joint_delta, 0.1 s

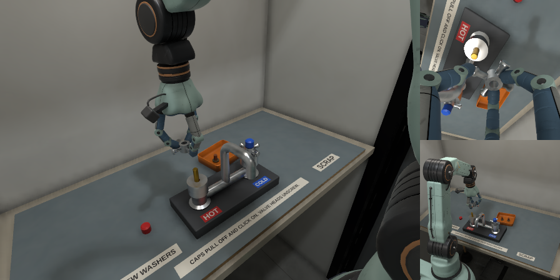R joints -11 4 115 -2 53 12, 384 71 197, 1 0 -100, 100 0 1, 33, tips 0 -31 146, 15 15 143, -15 15 143. Torso joints 279. Base. Camera -1 254 456, 72 -47 -51, -58 -81 -8

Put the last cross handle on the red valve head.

R491459535499511504485t500527488i484481487m518480486
